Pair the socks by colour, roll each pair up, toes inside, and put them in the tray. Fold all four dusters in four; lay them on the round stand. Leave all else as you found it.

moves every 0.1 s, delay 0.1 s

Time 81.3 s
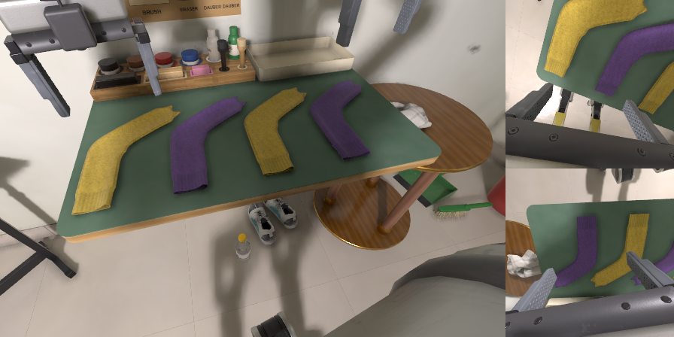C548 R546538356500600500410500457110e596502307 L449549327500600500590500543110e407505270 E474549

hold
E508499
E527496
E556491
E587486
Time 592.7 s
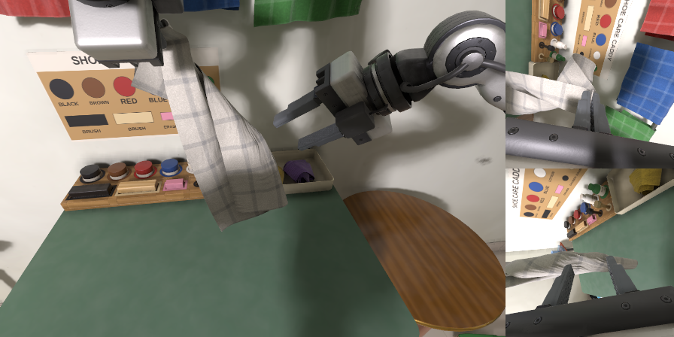C537 R513547337430563534569572508052e611537287 L471512332490549586494413549002e421464243 E490537

hold
hold
hold
hold
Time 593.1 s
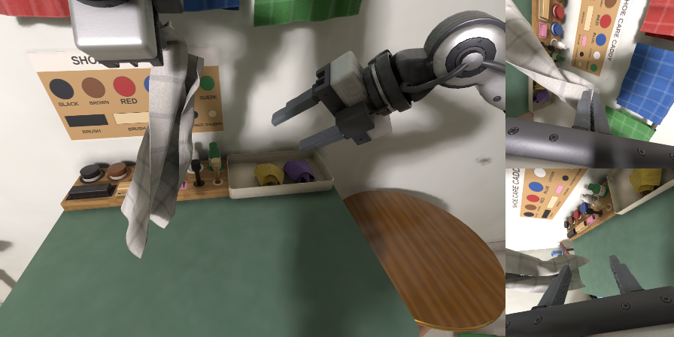C537 R513547337430562535569572509060e611537287 L471512332490549586494413549002e421464243 E490537

hold
hold
hold
hold
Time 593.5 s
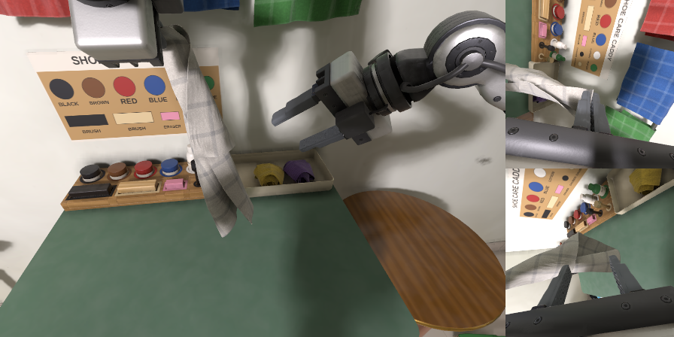C537 R513547337430562535569572509060e611537287 L471512332490549586494413549002e421464243 E490537

R504496498
R508493496500499500500
R507494496504497500500
R503498498509494500500
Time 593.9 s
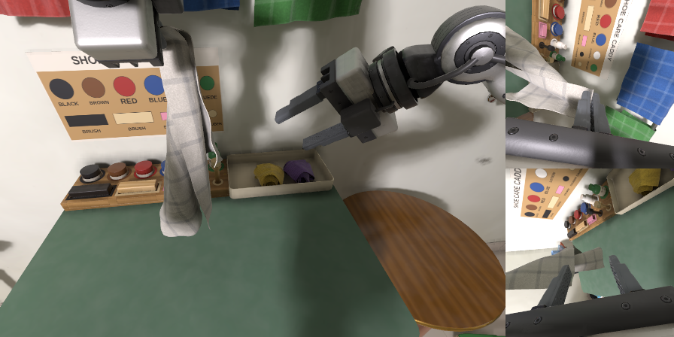C537 R514545337430562534569572509060e612537286 L471512332490549586494413549002e421464243 E490537

R501500499511492500500
R502499498512492500500
R502499498512492501500
R501500498512492501500
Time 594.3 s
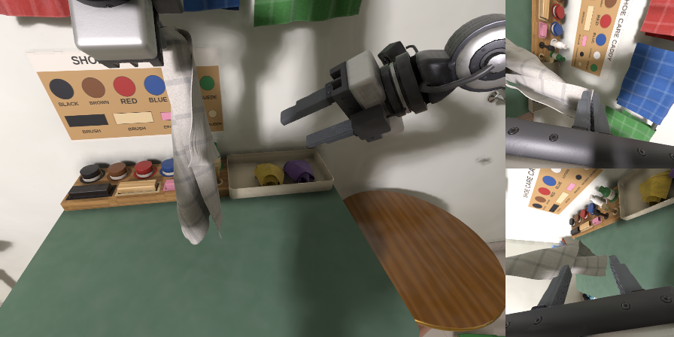C537 R516544336426556536566569530060e616538281 L471512332490549586494413549002e421464243 E490537

R501500499512492500500
R501500499512492500500
R501501498512492500500
R500502498512492500500
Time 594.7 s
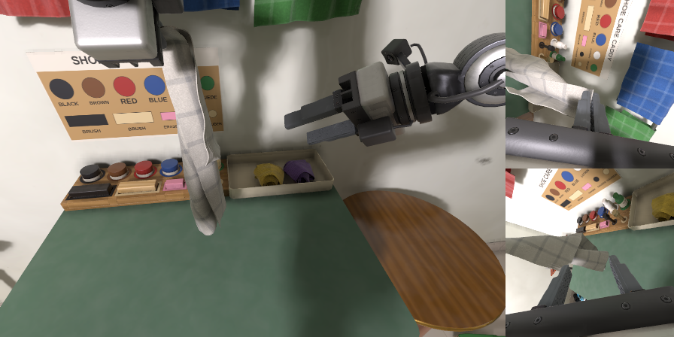C537 R516544335421549537561562549060e618538277 L471512332490549586494413549002e421464243 E490537

R500502499512492500500
R501503499513492500500
R500504499513492500500
R500504498512492500500
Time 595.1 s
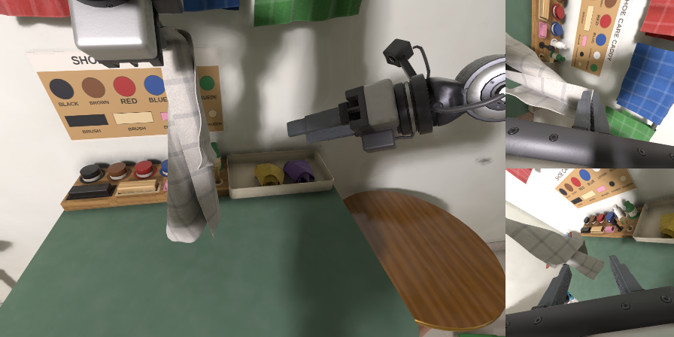C537 R516545334417544536555552565060e619539274 L471512332490549586494413549002e421464243 E490537

R500505499512492500500
R500506499512492500500
R500508499512492501500
R500509499512492501500
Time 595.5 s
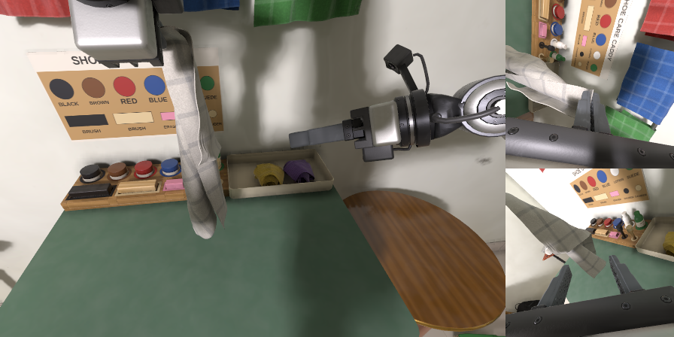C537 R516548334413536532545537581060e620540272 L471512332490549586494413549002e421464243 E490537

R500510499513492500500
R500510499513492500500
R499512499512492500500
R499514499512492500500
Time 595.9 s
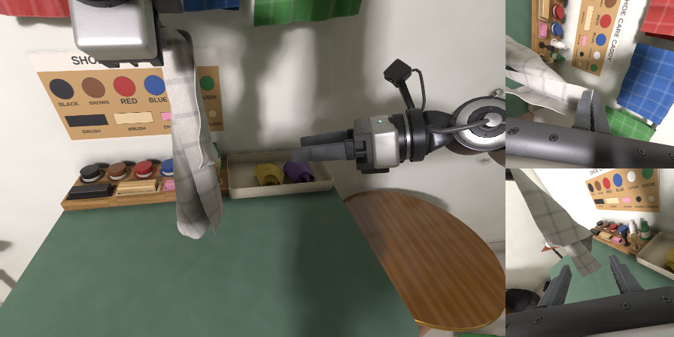C537 R516552333409531528536523590060e620542271 L471512332490549586494413549002e421464243 E490537

R500515499512492500500
R500515498512493500500
R500512499509494500500
R499509499506496500500
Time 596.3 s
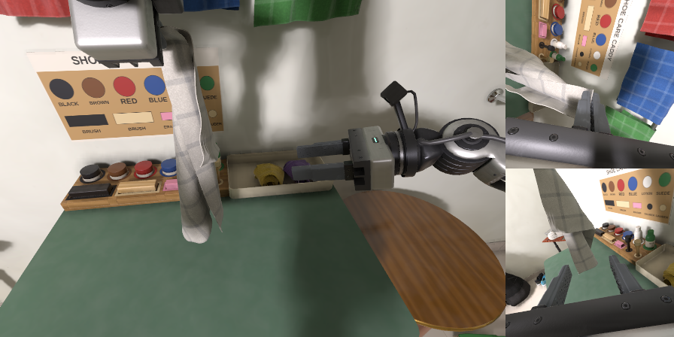C537 R516558333406526523525506597060e620546270 L471512332490549586494413549002e421464243 E490537

R499505499503498500500
R500502500
hold
hold
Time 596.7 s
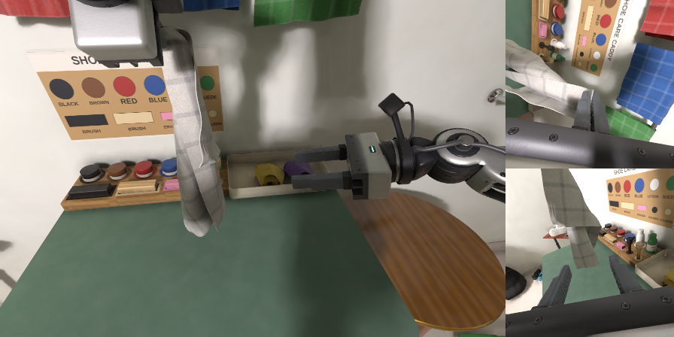C537 R516561333405525521522501598060e619548271 L471512332490549586494413549002e421464243 E490537

hold
hold
hold
hold
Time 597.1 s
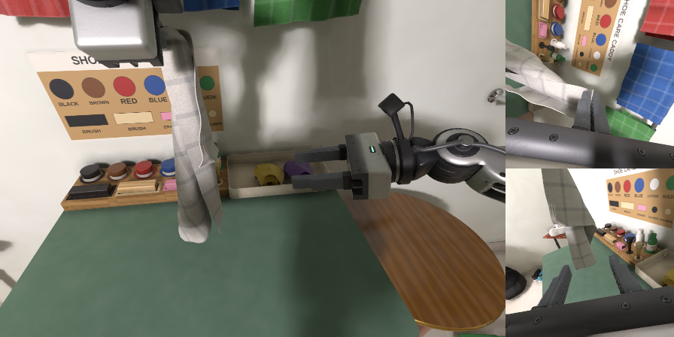C537 R516561333405525521522501598060e619548271 L471512332490549586494413549002e421464243 E490537

hold
hold
hold
hold
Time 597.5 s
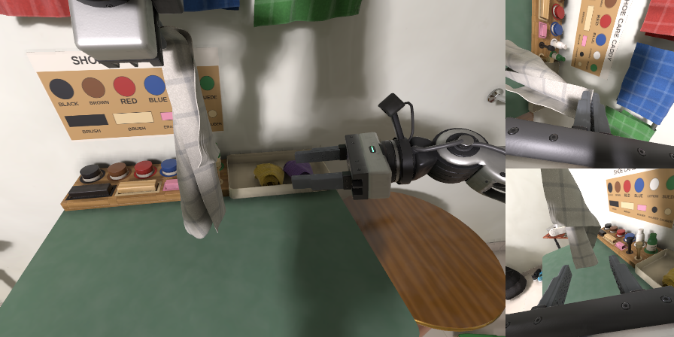C537 R516561333405525521522501598060e619548271 L471512332490549586494413549002e421464243 E490537

hold
hold
hold
hold
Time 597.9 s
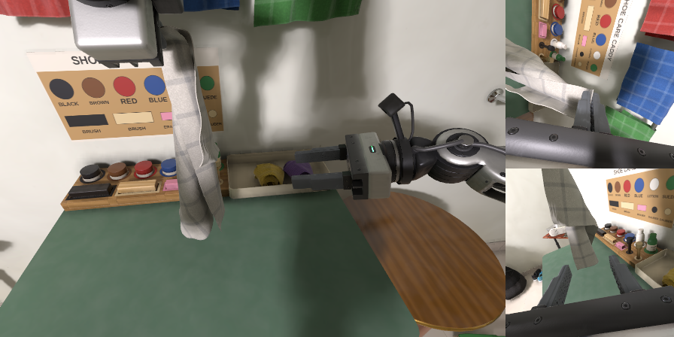C537 R516561333405525521522501598060e619548271 L471512332490549586494413549002e421464243 E490537

hold
hold
hold
hold
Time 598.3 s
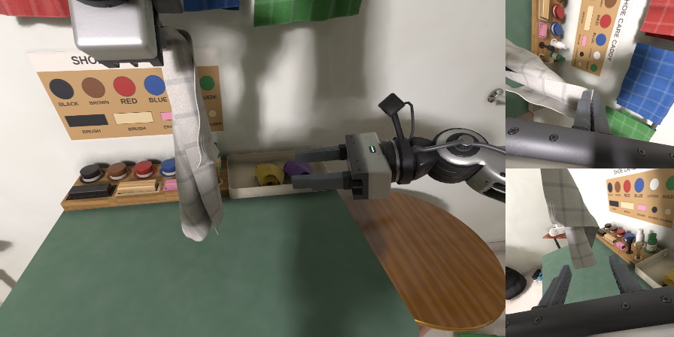C537 R516561333405525521522501598060e619548271 L471512332490549586494413549002e421464243 E490537

hold
hold
hold
hold
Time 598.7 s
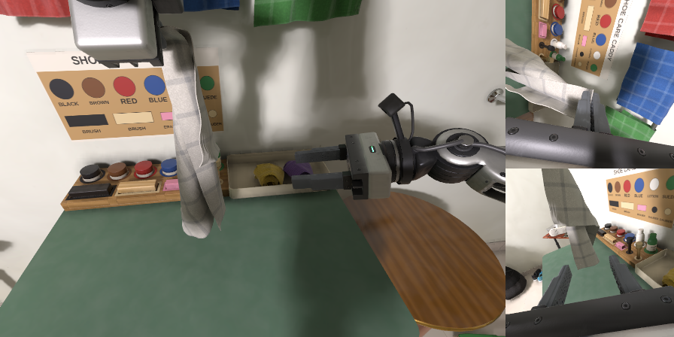C537 R516561333405525521522501598060e619548271 L471512332490549586494413549002e421464243 E490537

hold
hold
hold
hold
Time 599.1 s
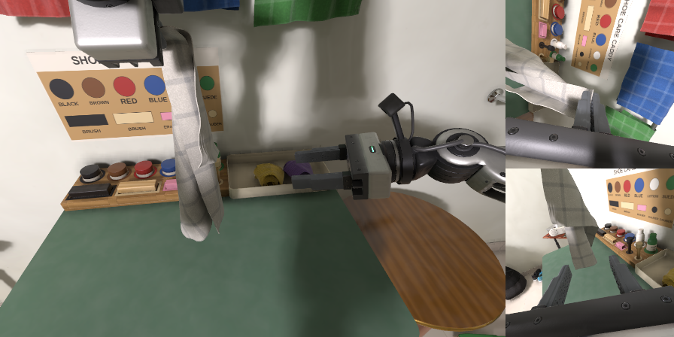C537 R516561333405525521522501598060e619548271 L471512332490549586494413549002e421464243 E490537

hold
hold
hold
hold
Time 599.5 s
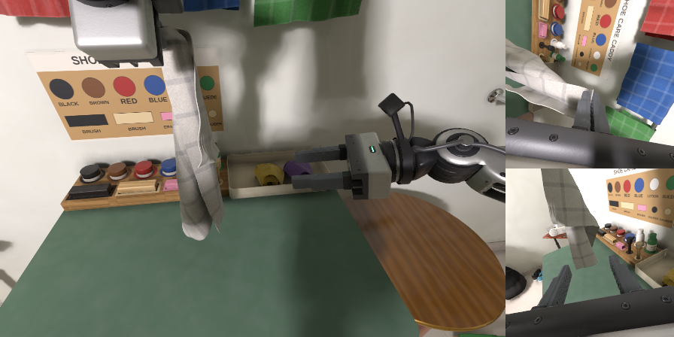C537 R516561333405525521522501598060e619548271 L471512332490549586494413549002e421464243 E490537

hold
hold
hold
hold
hold
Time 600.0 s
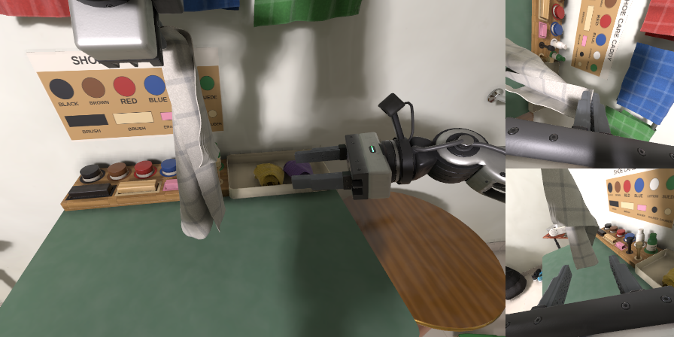C537 R516561333405525521522501598060e619548271 L471512332490549586494413549002e421464243 E490537

hold
hold
hold
hold
hold
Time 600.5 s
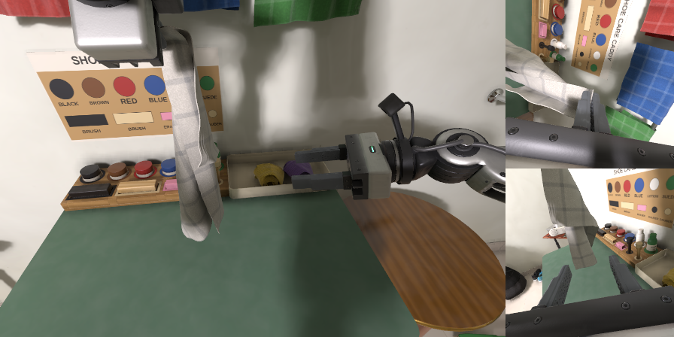C537 R516561333405525521522501598060e619548271 L471512332490549586494413549002e421464243 E490537

hold
hold
hold
hold
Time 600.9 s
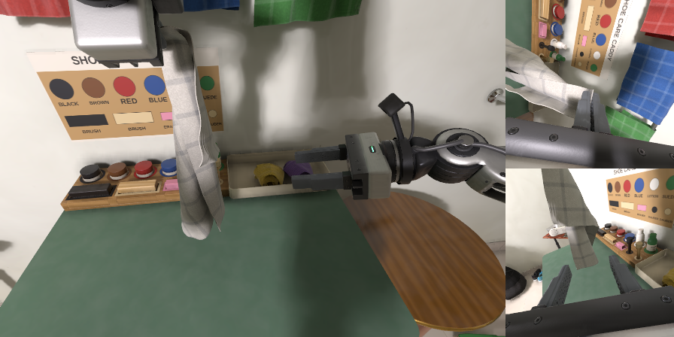C537 R516561333405525521522501598060e619548271 L471512332490549586494413549002e421464243 E490537

hold
hold
hold
hold
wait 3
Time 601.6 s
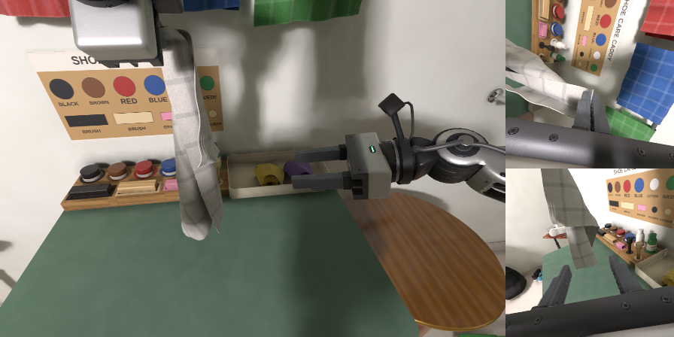C537 R516561333405525521522501598060e619548271 L471512332490549586494413549002e421464243 E490537

hold
hold
hold
R496498500500502499482 L498499503
R491495499500504498500 L495497507e493505508
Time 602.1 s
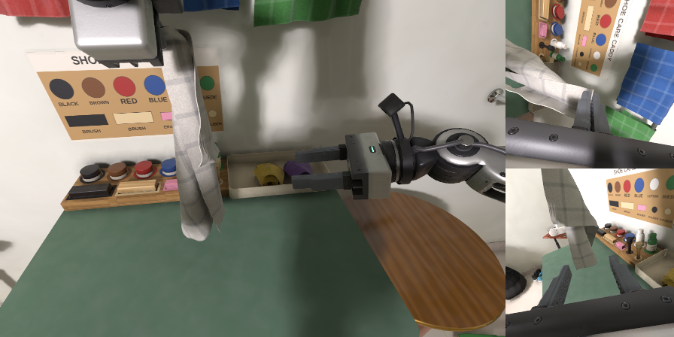C537 R516561333405525521522501598060e619548271 L471512332490549586494413549002e421464243 E490537

R486492499500507498500 L493496510e487509513
R483491499499510498500 L492495512e485511515
R482490498499510498500e497486511 L492495512e487511514
R483490498499509499500e496487513 L492495512e489510513
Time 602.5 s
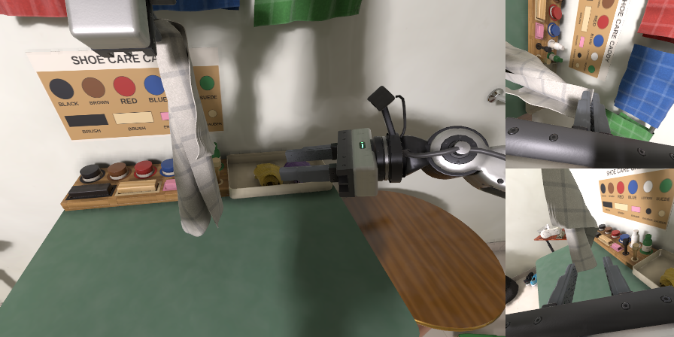C537 R510558332409528530531500595042e618546273 L468510336490550586494413549002e416467248 E490537

R484490499499509499500e493493514 L492495511e489510512
R483491499499510498500e490500517 L492495512e491510511
R482490500499511498500e486506521 L493495512e494507508
R481489501500512498500e482510525 L493496511
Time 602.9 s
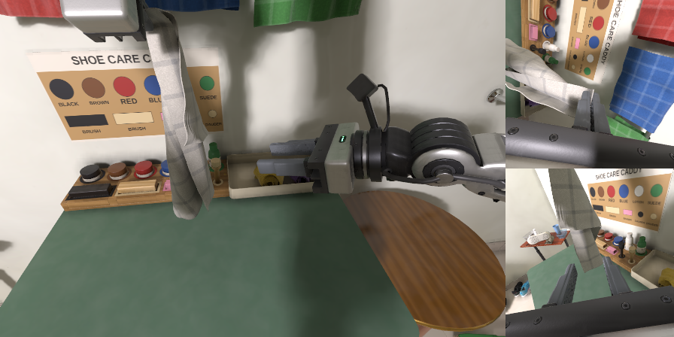C537 R502553331416531543546500589042e614543282 L464508342490550586494413549002e411472254 E490537

R482488501500512498500e478512527 L493496510
R482488501499512498500e471511530 L493496510
R482489501499512499500e469508530 L494496509
R482489502499512499500 L494496508
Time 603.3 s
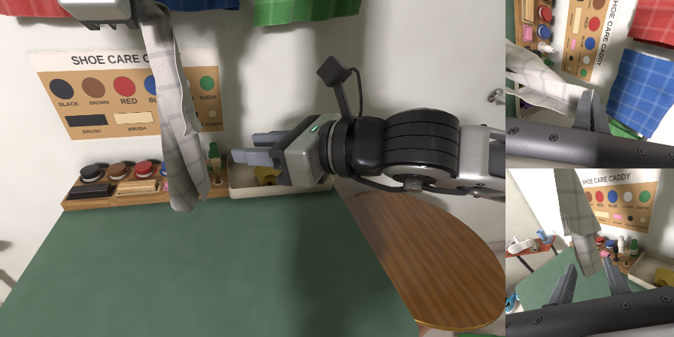C537 R495549332424534556559499581042e606547292 L462506346490550586494413549002e410473255 E490537

R483489501499512499500 L495497508
R483490501500512499500 L495497507
R483491502500512499500 L496497507
R483491502499513500500 L496497506
